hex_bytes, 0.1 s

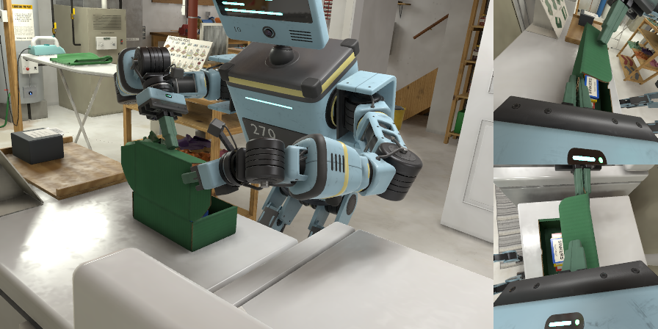R -148 310 1009, 31 78 -54, -62 -27 -74, 0. L -94 349 906, -69 41 59, 65 -1 76, 3. Base. Camera 517, 2 33 94, 100 -7 0

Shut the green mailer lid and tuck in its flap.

7CF806840800800800FF0800800800800800800FFF800800800
